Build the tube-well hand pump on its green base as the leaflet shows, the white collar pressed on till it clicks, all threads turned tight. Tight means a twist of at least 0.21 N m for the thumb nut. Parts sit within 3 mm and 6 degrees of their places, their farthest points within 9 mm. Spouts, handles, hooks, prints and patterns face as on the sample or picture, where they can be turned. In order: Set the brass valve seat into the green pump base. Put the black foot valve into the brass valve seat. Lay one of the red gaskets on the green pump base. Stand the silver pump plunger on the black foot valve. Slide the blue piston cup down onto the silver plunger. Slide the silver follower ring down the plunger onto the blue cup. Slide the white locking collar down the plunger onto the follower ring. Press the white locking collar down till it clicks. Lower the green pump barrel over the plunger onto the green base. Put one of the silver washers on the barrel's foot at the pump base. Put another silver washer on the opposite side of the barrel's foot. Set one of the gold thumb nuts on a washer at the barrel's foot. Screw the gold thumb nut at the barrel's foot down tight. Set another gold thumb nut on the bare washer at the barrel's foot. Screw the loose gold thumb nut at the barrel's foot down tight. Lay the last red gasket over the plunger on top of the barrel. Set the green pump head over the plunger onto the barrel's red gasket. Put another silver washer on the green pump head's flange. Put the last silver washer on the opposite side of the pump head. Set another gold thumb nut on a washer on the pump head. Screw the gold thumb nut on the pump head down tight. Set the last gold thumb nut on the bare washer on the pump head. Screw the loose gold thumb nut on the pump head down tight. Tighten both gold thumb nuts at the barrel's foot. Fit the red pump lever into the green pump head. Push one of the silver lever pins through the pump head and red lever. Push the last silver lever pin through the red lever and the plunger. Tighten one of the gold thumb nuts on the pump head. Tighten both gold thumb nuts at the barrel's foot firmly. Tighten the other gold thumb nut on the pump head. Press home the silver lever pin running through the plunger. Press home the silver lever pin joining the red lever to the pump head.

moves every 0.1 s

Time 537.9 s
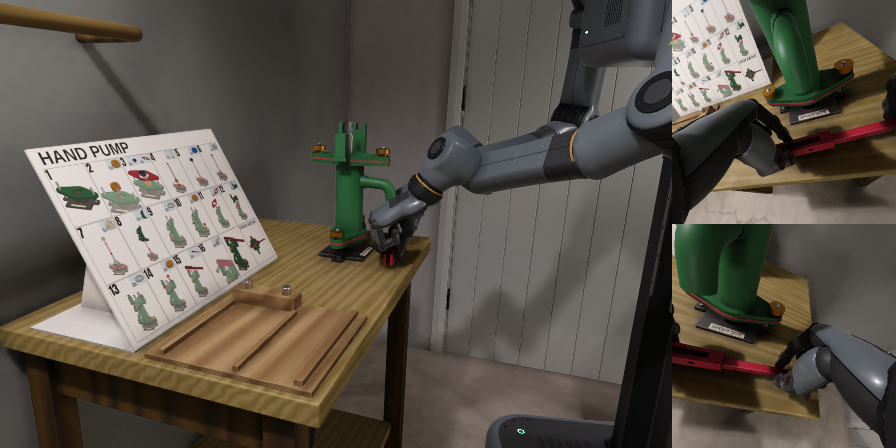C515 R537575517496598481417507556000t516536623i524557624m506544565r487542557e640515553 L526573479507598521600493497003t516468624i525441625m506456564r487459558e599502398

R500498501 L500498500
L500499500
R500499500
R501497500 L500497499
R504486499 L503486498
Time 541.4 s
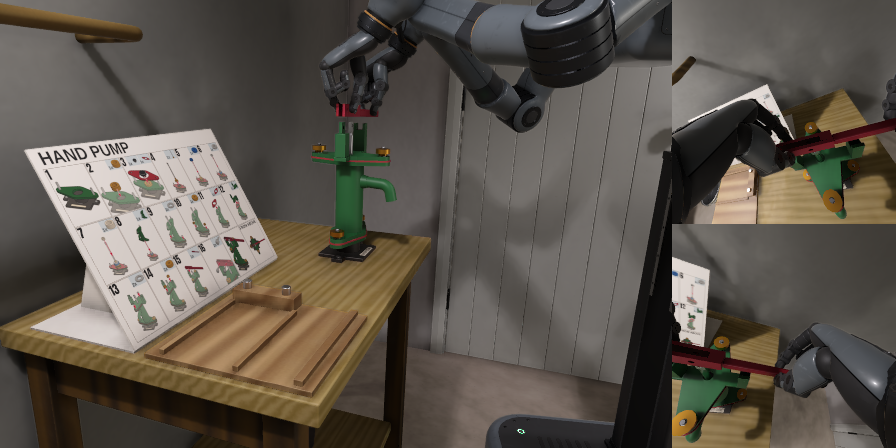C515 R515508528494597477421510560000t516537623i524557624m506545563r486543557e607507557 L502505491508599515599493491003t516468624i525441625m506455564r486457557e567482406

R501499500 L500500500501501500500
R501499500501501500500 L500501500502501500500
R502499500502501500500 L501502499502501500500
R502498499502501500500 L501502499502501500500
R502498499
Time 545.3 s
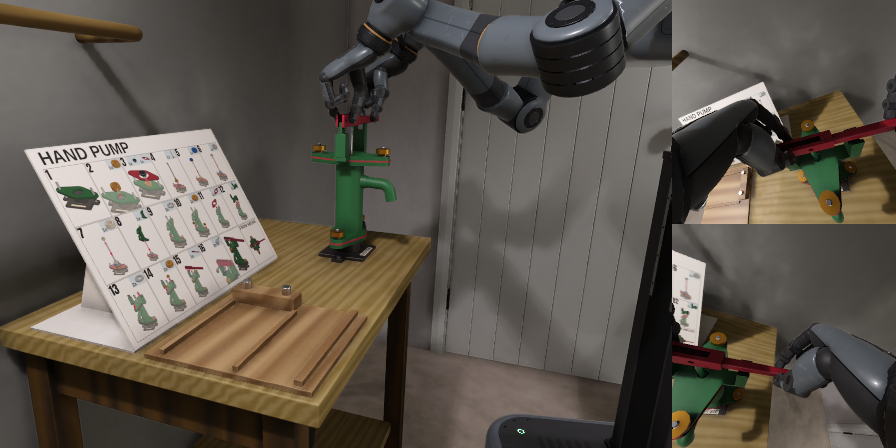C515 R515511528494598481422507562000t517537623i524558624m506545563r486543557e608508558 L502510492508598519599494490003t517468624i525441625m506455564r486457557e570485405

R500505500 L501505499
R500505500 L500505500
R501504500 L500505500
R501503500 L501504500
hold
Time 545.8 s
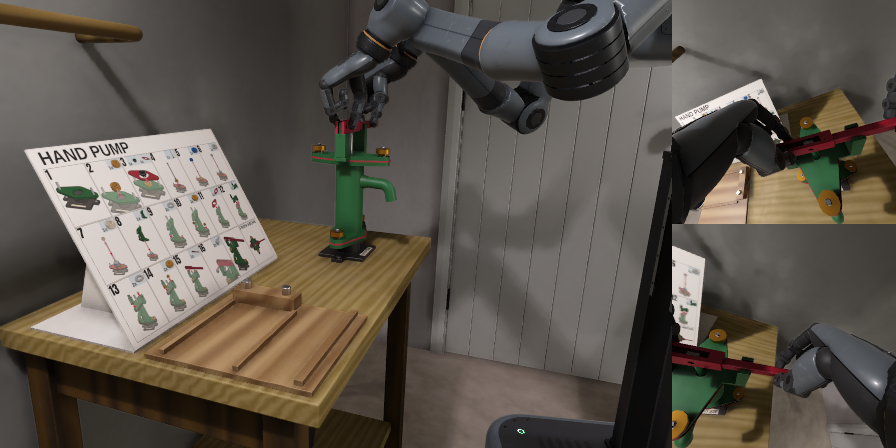C515 R515514528494598481422507562000t517537623i524558624m506545563r486543557e610508558 L502513491508598519599494490003t517467624i525441625m506455564r486457557e571486405

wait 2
R500500500
R500501500 L501500500
R501501500499499501500 L501500500500500501500
R501502500
L501501500499500500500
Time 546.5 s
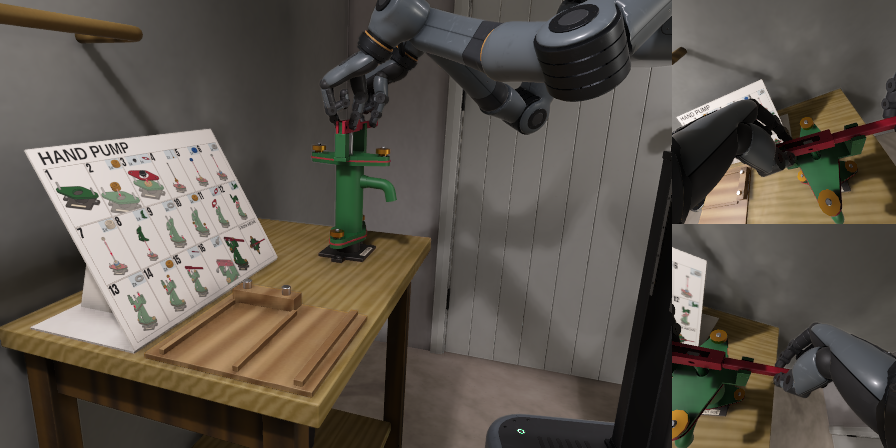C515 R515514528493598480421506561000t517537623i524558625m506545563r486543557e611508558 L502513491507598520599495490003t517467624i525441625m506455564r486457557e571486405

R500499500 L500499500500500500500
hold
hold
hold
hold
hold
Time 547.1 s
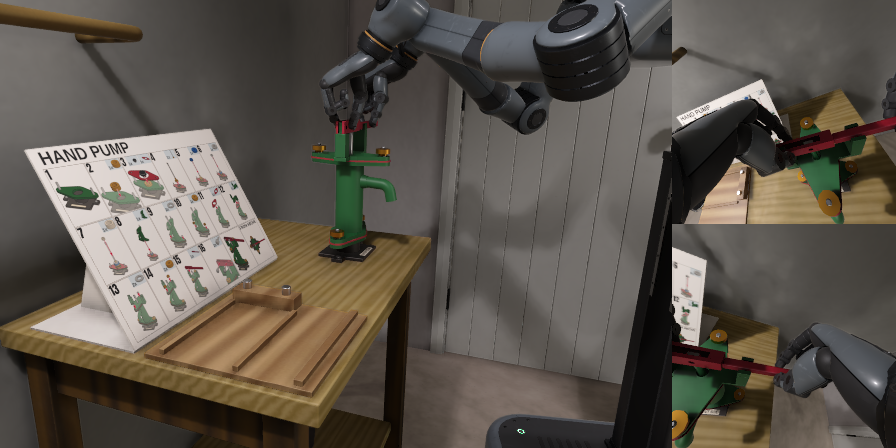C515 R515514528493598480421507561000t517537623i524558625m506545563r486543557e610508558 L502513491507598520599495490003t517467624i525441625m506455564r486457557e571486405

R501500500t503513495i499487495 L500500500t504485496i499514495
Rt501504499i499495499 L500500500499500500500t501495499i499505499
Rt500499500i500501500 Lt500501500i500499500
Rt500499500i500501500 Lt500501500i500499500
Rt500499500i500502500 Lt500502500i500498500
Rt500498500i500502500 Lt500502500i500498500
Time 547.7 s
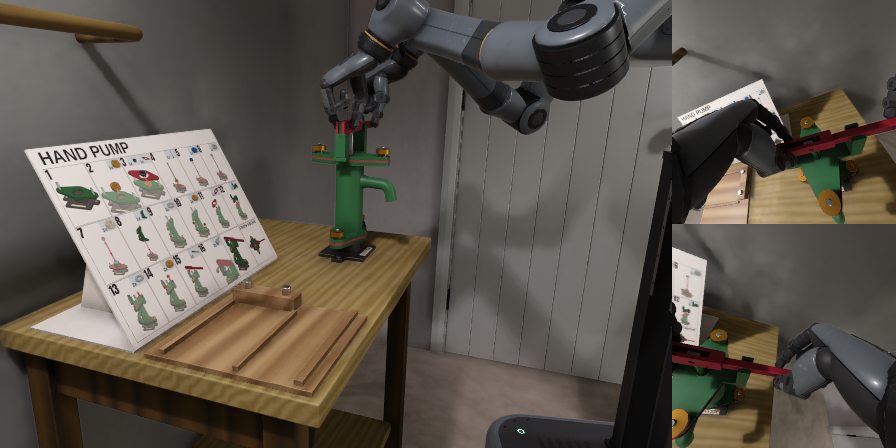C515 R515514528493598480421507561001t517534623i525560625m506545563r486543557e611508558 L502513491507598519599495490007t516470624i525438625m506455564r486457557e571486405

Rt501494500i501506500m500500502r500499501 Lt500505499i500494499m500500502r500501501
Rt500493500m500500506r500499505 Lt501507500i501493500m500501505r500501505
Rt500495500i500503500 Lt500505500m500502507r500503507
Rm500500506r500499505 Lm500501507r500502507
Rm500500505r500499505 Lm500500506r500501505
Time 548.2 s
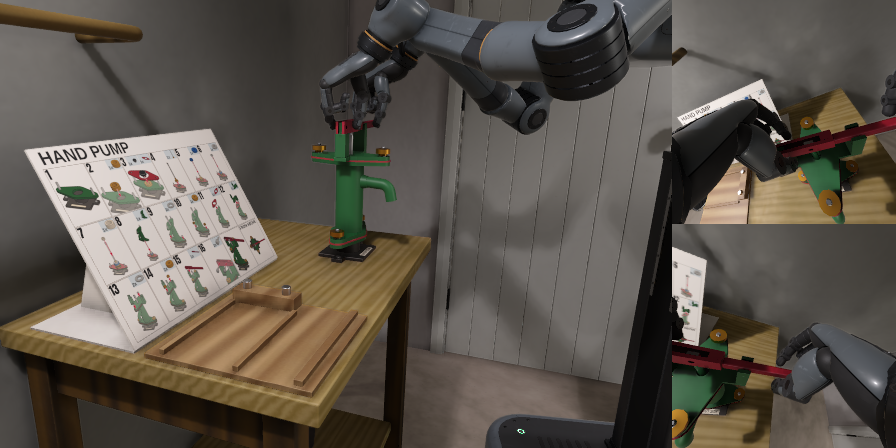C515 R515514528493598480421507561010t517528623i525565625m506544569r487542562e611508558 L502513491507598519599495490016t517476624i525431625m506457571r487460563e571486405

Rm500499505
Rr500499504 Lr500500502
Rm500500502 Lm500500501
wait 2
R500498500 L500498500
R500490500 L501490500
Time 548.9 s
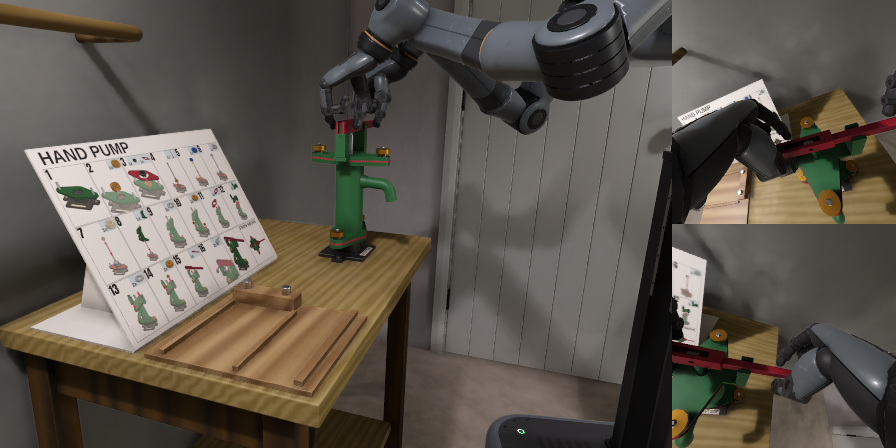C515 R515514528493598480421507561010t517528623i525565625m506544575r487540567e610508558 L502513491507598519599495490017t517477624i526431625m506456574r487460567e571486405

R500481500 L501481500
R500477500 L500477500
R500478500 L499478500
R500486500 L500486500
hold
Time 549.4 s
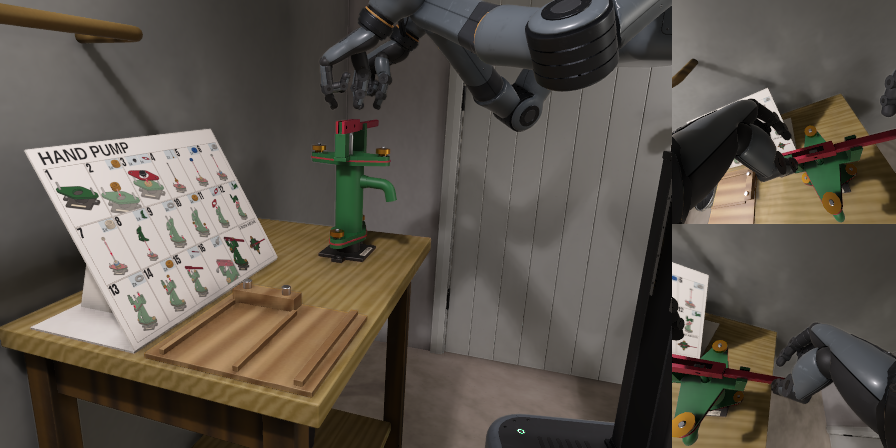C515 R515504528493598480421507561010t517528623i525565625m506544575r487540567e606507557 L502503492507598519599495490017t517477624i526431625m506456574r487460567e568483405

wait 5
L499500500
hold
hold
hold
Lt500501500i500498500m500500501
Lt500508502i501489502m500499512
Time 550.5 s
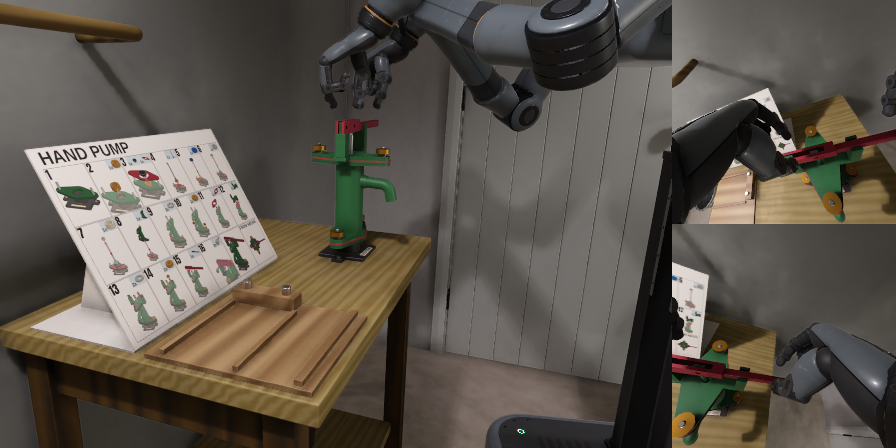C515 R515504528493598480421507561010t517528623i525565625m506544575r487540567e605507557 L502503491507598519599495490017t517477624i526431625m506456575r487460567e568483406

Lt500521501i502479501m500485534
Lt500531499i503470499m500462546
Lt501528497i503473497m500442537
Lm500455517
Lt500508498m500472502
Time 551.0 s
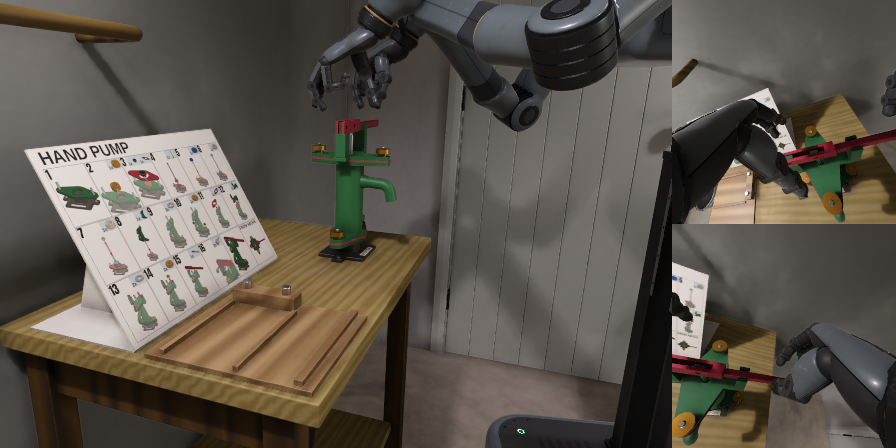C515 R515504528493598480421507561010t517528623i525565625m506544575r487540567e605507557 L502503491507598519599495490093t517510623i529396624m506405626r487460567e568483406

Lt500503499m500488499
hold
R508500499499500501500 L498498494500501500500t500495502i499505501m500508500
R521501497496499503500 L494496482499503501500t500490502i499511501m500512500
R532502495495498505500 L492499471499504501500t500489501i499510500m500512500
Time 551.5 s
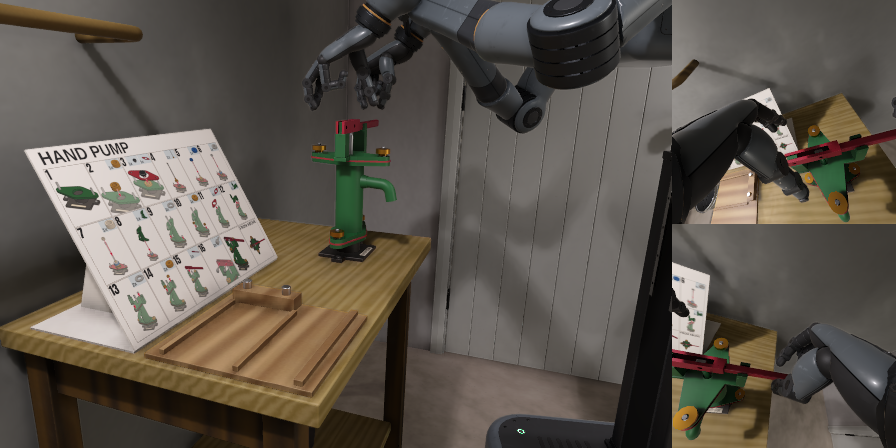C515 R519505527491597478421507560010t517528623i525565625m506544575r487540567e610508557 L501503488507598518599495488091t517509623i528401626m506402625r487460567e569482403

R537502493494498505500 L491508466498505501500t500489501i499508499m500511500
R538503494493498505500e544510507 L490517465498505501500t500492500i499507499m500512500
R537506494493497506500 L489522465498505501500i499511500m500512500
R531513496493497506500 L489524467498505501500t500497498i499511500m500512500
R522524498492497506500 L489525469498505502500t500492499i499511500m500512500
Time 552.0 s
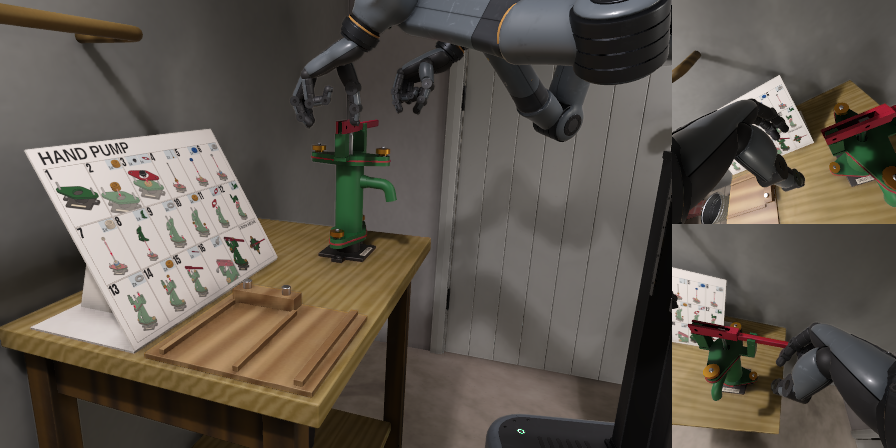C515 R536507524483593467417505556010t517528623i525565625m506544575r487540567e635513560 L496510472507599514598496480064t517497624i527415625m506418625r487460567e576481392

R512532500492497507500 L490526469498505502500t500489500i499511500m500512500e511496485
R504537501492498507500 L490528469497505501500t500488500i499512500m500505500
R499537502493498506500 L490528470497505501500t500489500i499506500m500505500
R496536502493498505500 L490529471498505501500t500489500i500505500m500503500
R492532503493498505500 L491529472498505502500t500493500i500502500m500501500
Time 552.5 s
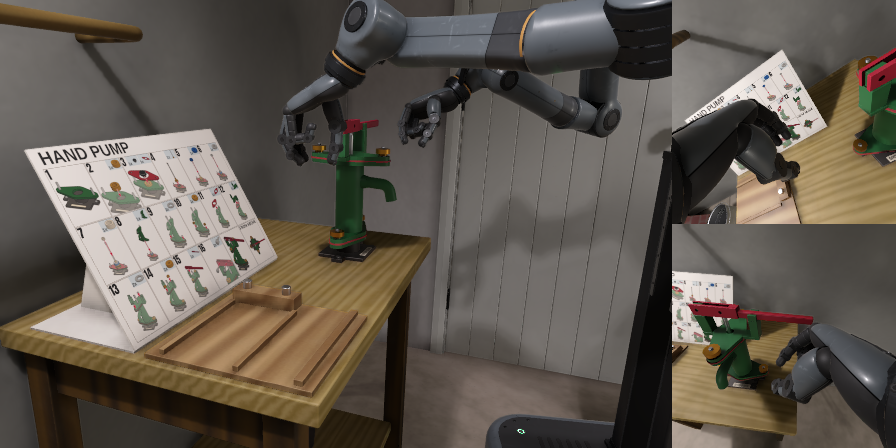C515 R540527523474584452414503551010t517528623i525565625m506544575r487540567e656510562 L489526453505599509595497470034t517481624i526430625m506431625r487460567e581480386

R487527503494498505500 L492530472498505502500t500497499i500505499m500504499r500500499
R483521503496499504500e494500504 L491531473498505501500t500499500i500501500m500501500r500499500
R480516502497499504500e488502504 L491532473498505501500i500501500
R484511502497499503500e490502502 L491532474498506502500t500493499i500503499m500502499r500500499
R492505501 L492532475498505502500t499498500i500499500m500499500r500501500
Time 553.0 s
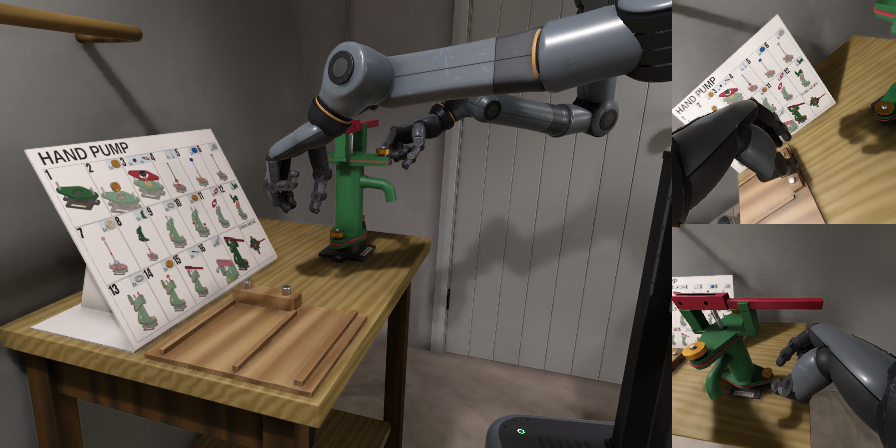C515 R532537524470578445413501549010t517528623i525565625m506544575r487540567e654511563 L485541440504600505592499462028t517477624i525433625m506433625r487459567e584481384

L493532477498505501500t500497500i500501500m500501500
L494535478497505501500t500500501i500498501m500499501r500500501
L494534481497505502500i500499500
L495534485498505501500m500499500
L497525491499503501500
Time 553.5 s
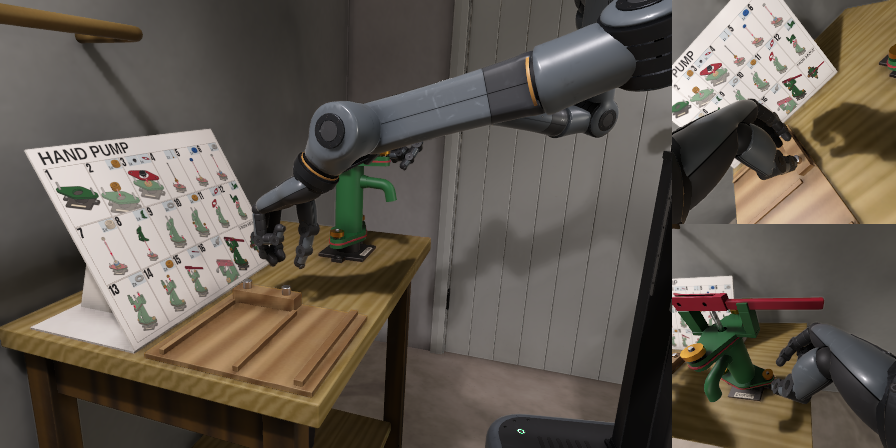C515 R531537525470577444413501548010t517528623i525565625m506544575r487540567e654511563 L481561428502600501588499452024t517474624i525433625m506433625r487460567e581483389

L499511496499501501500
L501502499
hold
hold
hold
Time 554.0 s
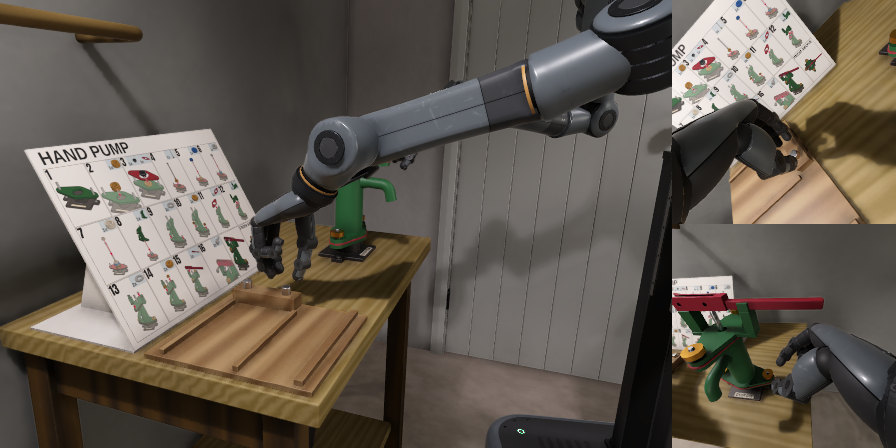C515 R531537525470577444413501549010t517528623i525565625m506544575r487540567e654511563 L481564426501600500587499451025t517474624i525433624m506433625r487460567e581484390

hold
hold
L500507500
L500514500
L500516501
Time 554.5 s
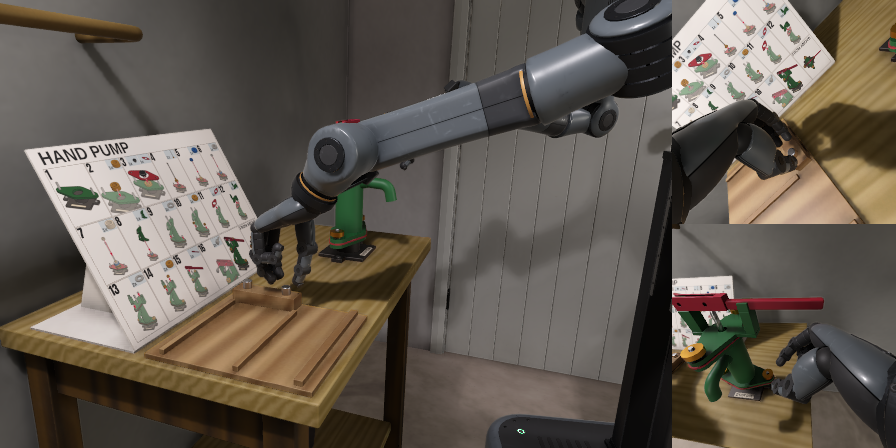C515 R531537525470577444413501549010t517528623i525565625m506544575r487540567e654511563 L481567426501600500587499451025t517474624i525433624m506433625r487460567e580485391

L500512501500501500500
L500507500
L500502500500500500500
hold
hold
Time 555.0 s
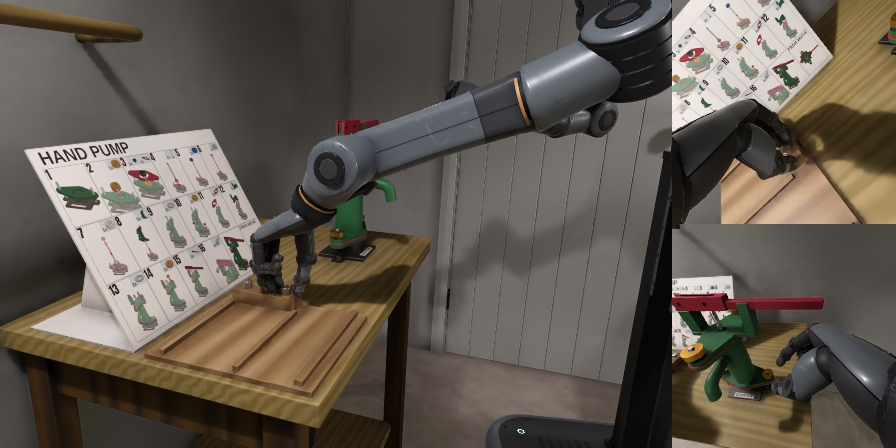C515 R531537525470577444413501549010t517528623i525565625m506544575r487540567e654511563 L481570427501600500587499451025t517474624i525433624m506433625r487460567e580486393

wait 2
Lt500494500i500504500m500505500
hold
Lt500494500m500505500
Lt500494499i500505500m500505500
Lt500493499m500505500
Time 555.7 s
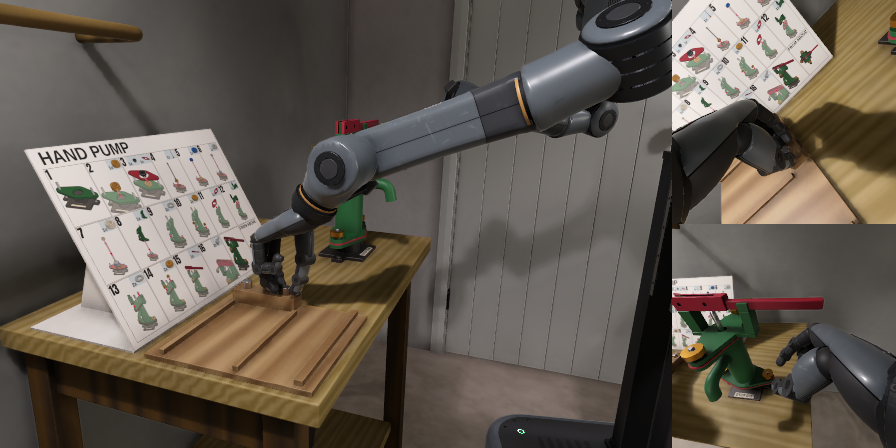C515 R531537525470577444413501549010t517528623i525565625m506544575r487540567e654511563 L481570426501600500587499451015t517469624i525437624m506438625r487460567e580486393

Lt500495499i500504500m500505500
Lt500499500i500505500m500505500
Li500505500m500505500
Li500505500m500506500
Lt500497499i500501499m500501499
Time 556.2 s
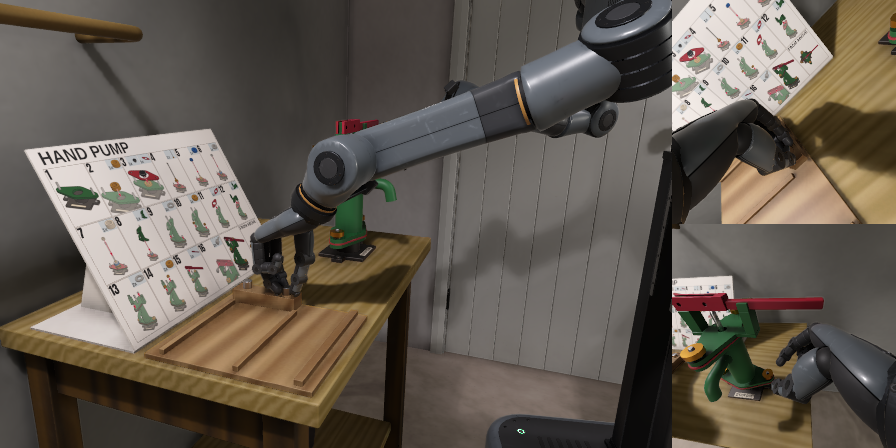C515 R531537525470577444413501549010t517528623i525565625m506544575r487540567e654511563 L481570427501600500587499451008t517469624i524443625m506445625r487460567e580486393

Lt501488497i500503499m500503498r500500499
Lt502481494i500506497m500505496r500500497
Lt502477492i499509497m500508496
Li499510496m500508496r500500497
Li499511496r500500497
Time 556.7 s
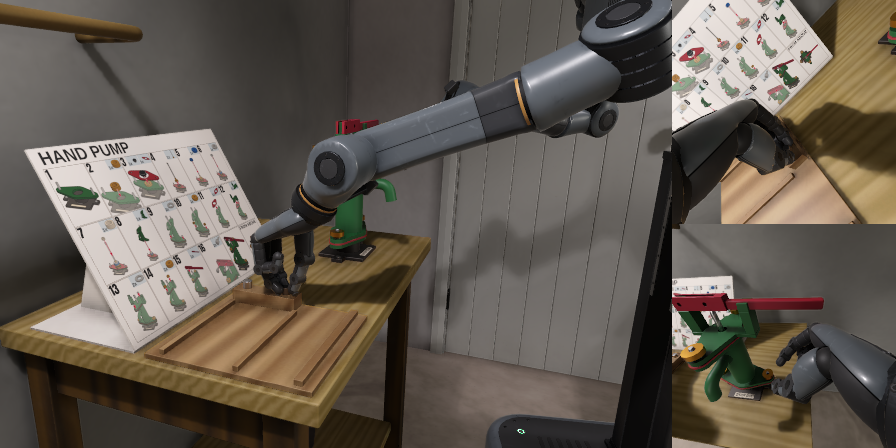C515 R531537525470577444413501549010t517528623i525565625m506544575r487540567e654511563 L481570426501600500587499451004t517465623i524443625m506446624r487460564e580486393

Lr500500497
Lr500500497
hold
Lr500500497
L500497500
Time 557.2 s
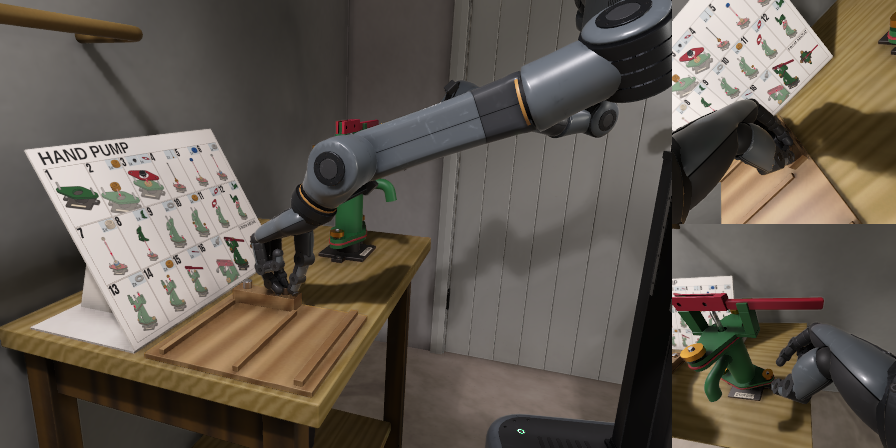C515 R531537525470577444413501549010t517528623i525565625m506544575r487540567e654511563 L481570426501600500587499451004t517465623i524443624m506446624r487460560e580486393

L500490500
L500483500r500499498
L501480501499501502500
L503479504498504505500
L507477507497507510500r500498499
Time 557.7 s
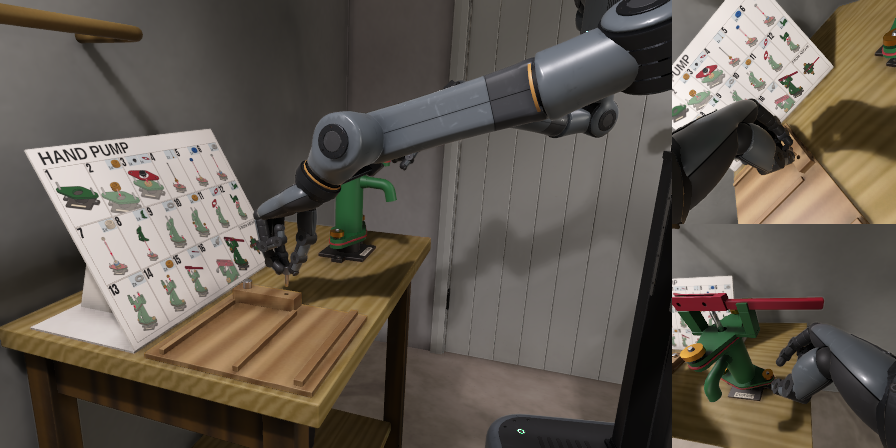C515 R531537525470577444413501549010t517528623i525565625m506544575r487540567e654511563 L481562427497600498586501449004t517465623i524443625m506446624r487459557e582484388

L511477510495509513500
L514478513494510515500
L515478515495511515500
L517480516495511515500
L517482516495510515500
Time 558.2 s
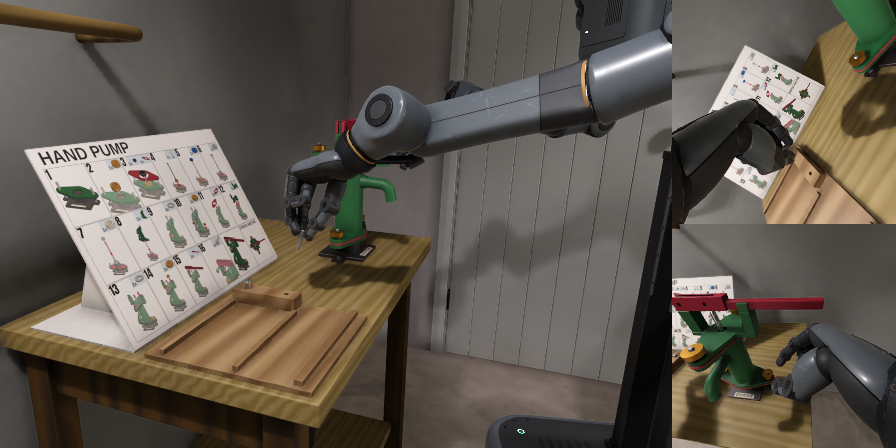C515 R531537525470577444413501548010t517528623i525565625m506544575r487540567e654511563 L489549435468594492570518431004t517465623i524443625m506446624r486457556e595485380

L518484517495510515500
L518484518494510515500
L518485517494510515500
L519485517495511515500
L519486518495511515500
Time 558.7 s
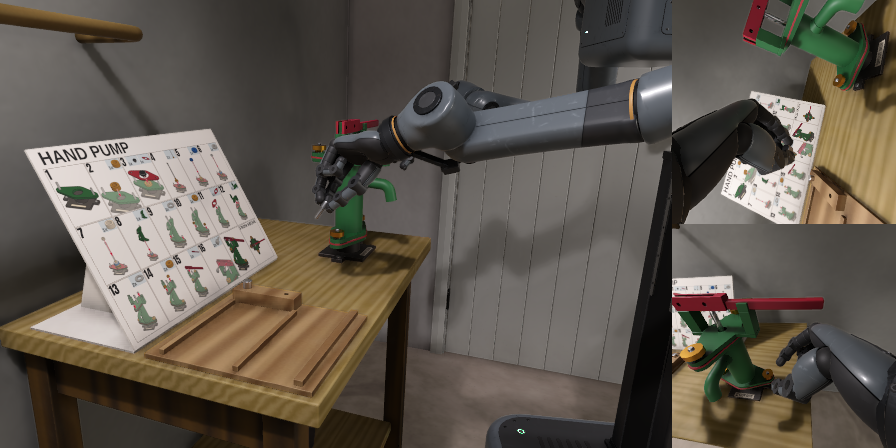C515 R531537525470577444413501548010t517528623i525565625m506544575r487540567e654511563 L497541443444582491552527419004t517465623i524443625m506446624r486457556e608491380

L518487518494510515500
L518488519494510515500
L518487519495511515500
L517488519495511515500
L517488519495510515500
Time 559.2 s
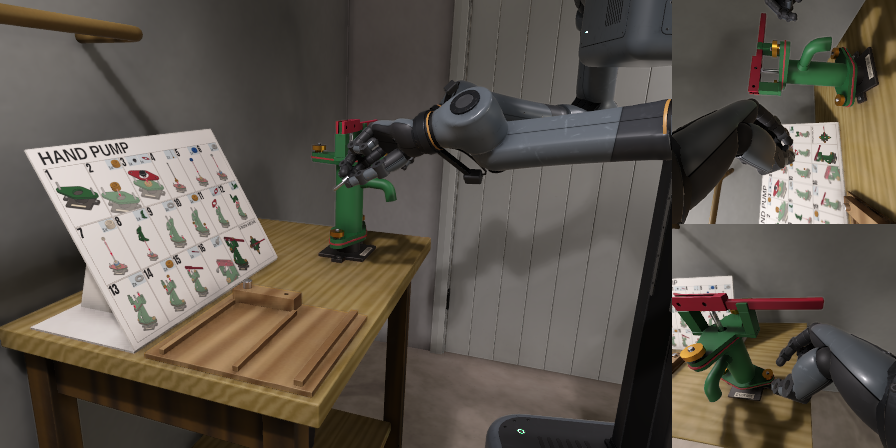C515 R531537525470577444413501548010t517528623i525565625m506544575r487540567e654511563 L506533453422562497527529408004t517465623i524443625m506446624r486457556e620496383

L517489519494510515500
L516489519494510515500
L515489520495510515500
L515489520495511515500
L514489520494511515500
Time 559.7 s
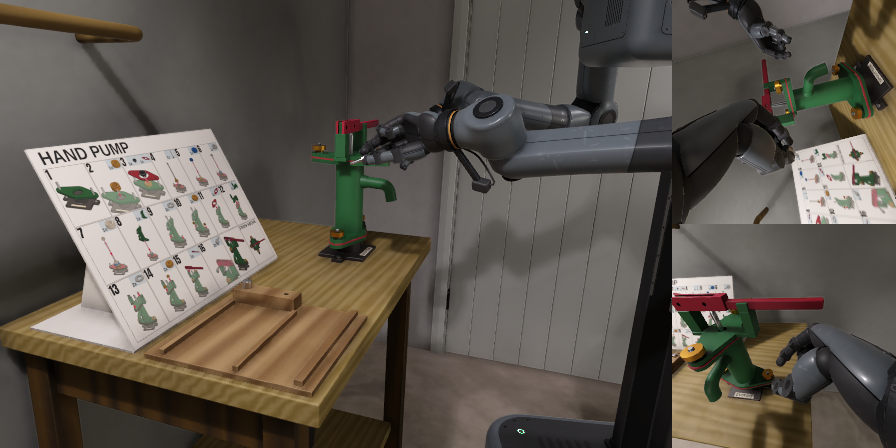C515 R531537525470577444413501549010t517528623i525565625m506544575r487540567e654511563 L515525465407536510498522403004t517465623i524443625m506446624r486457556e629501388

L513489521494510515500
L511489522495510514500
L508489523495511515500
L505489523494511515500
L500491522495510514500t503481493
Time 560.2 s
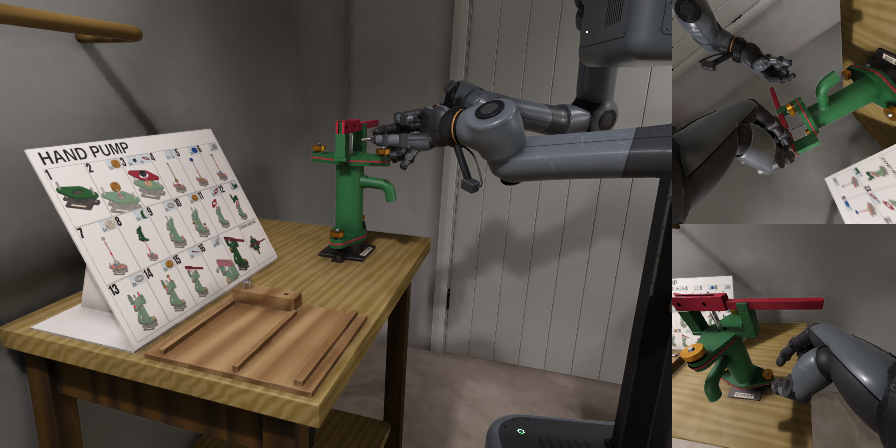C515 R531537525470577444413501549010t517528623i525565625m506544575r487540567e654511563 L519518478404511526475508403004t517465623i524443625m506446624r486457556e630503391

L494492520496509513500
L491495515496507510500
L491497509498504505500
L492499504
L493499502
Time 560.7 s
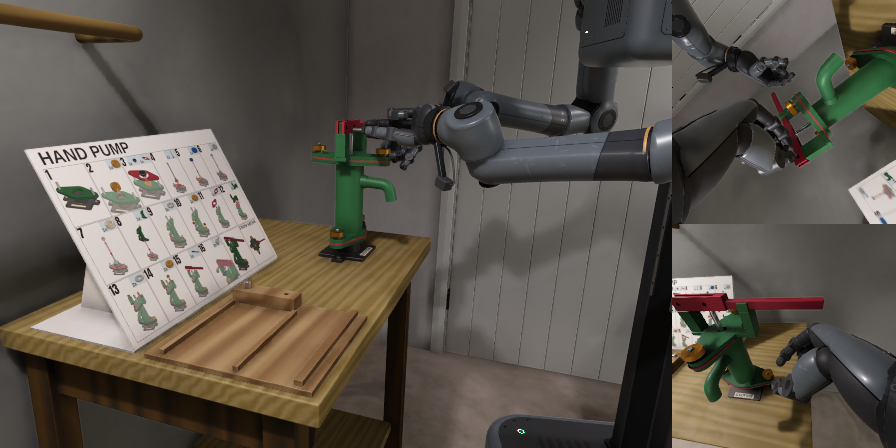C515 R531537525470577444413501549010t517528623i525565625m506544575r487540567e654511563 L515516484406500533467501406004t517465623i524442625m506446624r486457556e623505394

L495499502
L498500501
hold
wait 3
L499499500
L498499501
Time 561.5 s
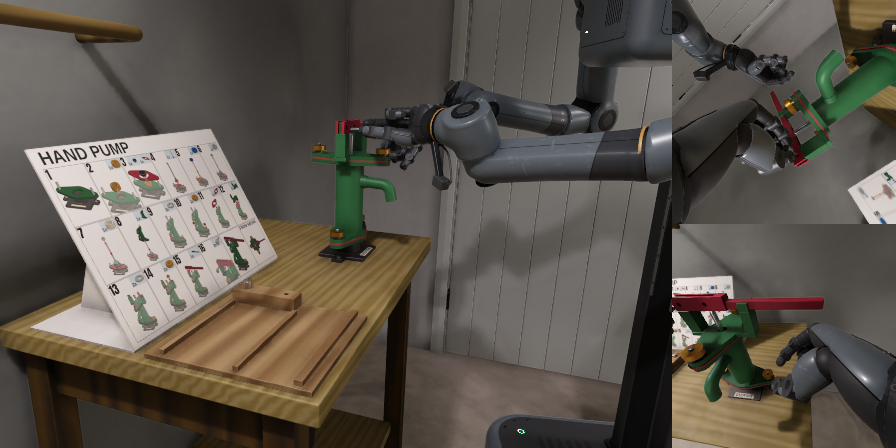C515 R531537525470577444413501549010t517528623i525565625m506544575r487540567e654511563 L514516484406501533467501406004t517465623i524442625m506446624r486457556e621505394

L498499502
L498499502
hold
L500500500500501500500
hold
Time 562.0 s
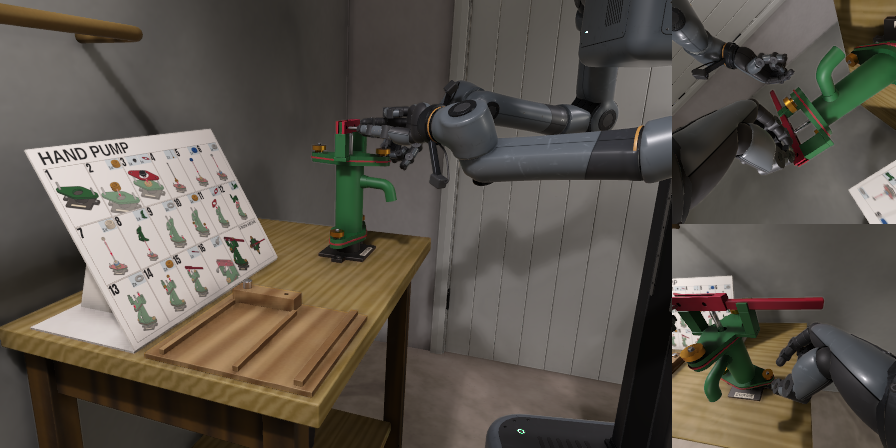C515 R531537525470577444413501549010t517528623i525565625m506544575r487540567e654511563 L513515485406501534466501406004t517465623i524442625m506446624r486457556e620505394

Li499512495
hold
hold
L499499501
L498499501
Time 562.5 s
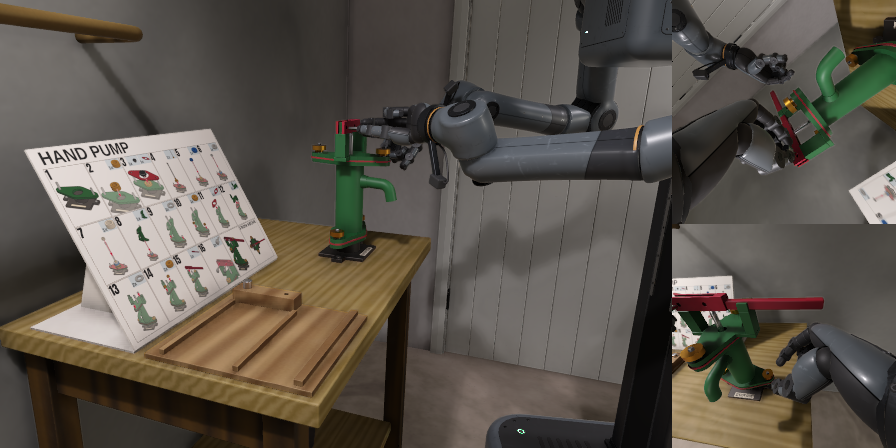C515 R531537525470577444413501549010t517528623i525565625m506544575r487540567e654511563 L513515485406501534466501406004t517465623i524443624m506446624r486457556e620505394

L497499502
L496500502
L495500502
L495500502
L496500502
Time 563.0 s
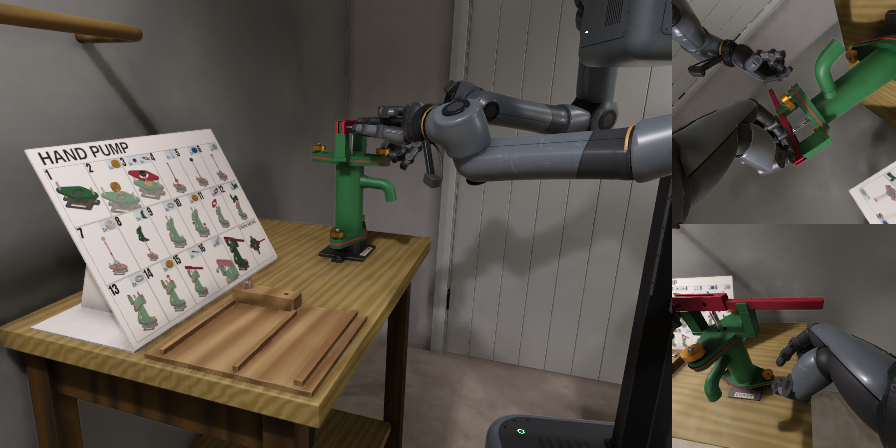C515 R531537525470577444413501549010t517528623i525565625m506544575r487540567e654511563 L511515486406500534466501406004t517465623i524443624m506446624r486457556e617505395

L496500502
L495500502
L495500502
L497500501
hold
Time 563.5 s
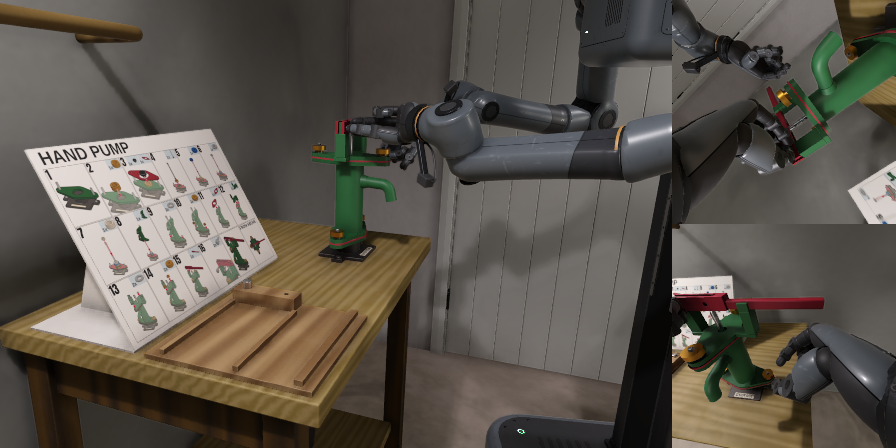C515 R531537525470577444413501549010t517528623i525565625m506544575r487540567e654511563 L508515486406500534466501406004t517465623i524443624m506446624r486457556e615505396

hold
L500500500t502486496i499509497m500505498
Lt501495499i500503499m500502499
Lt500501500i500499500m500499500
Lt500501500i500499500m500499500
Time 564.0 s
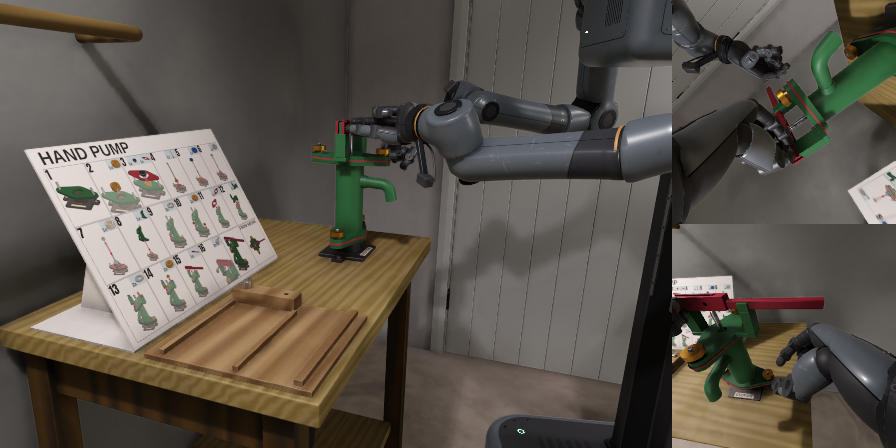C515 R531537525470577444413501549010t517528623i525565625m506544575r487540567e654511563 L508515487406501534466501406005t517465624i524442624m506446624r486457556e615505396

Lt500502500i500498500m500498500
Lt500504500i500496500m500496500
Lt500506500i501494500m500491500r500501503
Lt500506500i501494500m500490500r500501505
Lt500504500r500501505
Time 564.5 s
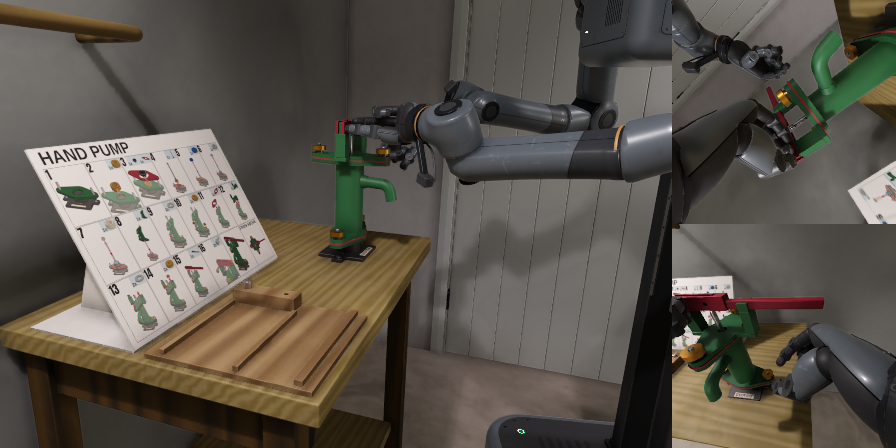C515 R531537525470577444413501549010t517528623i525565625m506544575r487540567e654511563 L508515487406501534466501406020t517472624i525436624m506436624r487458560e615505396

Lr500501505
Li500499500r500501505
Lr500501505
hold
L503500499
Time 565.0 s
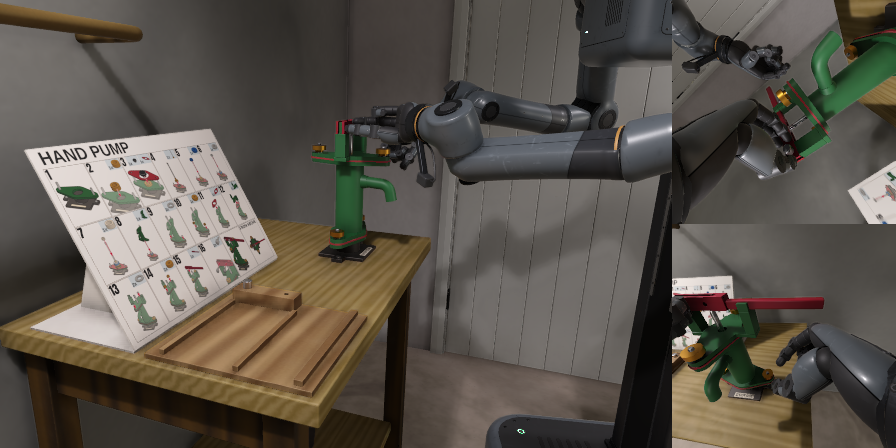C515 R531537525470577444413501549010t517528623i525565625m506544575r487540567e654511563 L508515486406501534466501406023t517473624i525434624m506434624r487459566e615505396

L507500498
L511500499
L512500501
L508500508
L503501514
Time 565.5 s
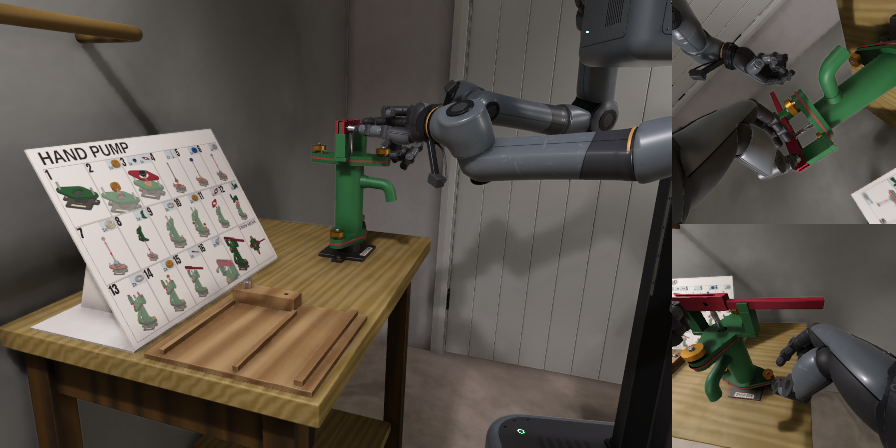C515 R531537524470577445413501548010t517528623i525565625m506544575r487540567e654511563 L513515488406500534466501406023t517473624i525434624m506434624r487459566e619506396

L500500511
hold
hold
hold
L500500500
